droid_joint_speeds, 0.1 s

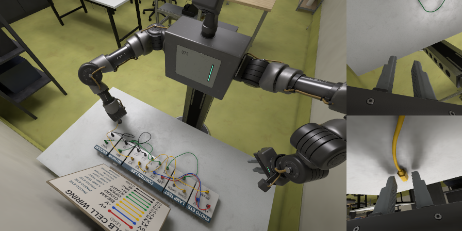R joints 84 27 -147 99 -77 -10 99, 356 -482 21, -26 -65 -71, 93 -36 -1, 26. L joints 138 56 -132 112 -79 39 107, 408 396 348, -19 -20 -96, -51 -82 27, 26. Torso joints 796. Base. Camera 708 188 946, -48 -24 -84, -50 87 3

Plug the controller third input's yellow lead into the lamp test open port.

[-0.04, 0.00, -0.01, -0.07, 0.03, -0.01, -0.05, 0.77, -0.01, -0.01, 0.00, 0.00, 0.01, 0.00, 0.01, 0.77, 0.001, 0.000, 0.000, 0.00]
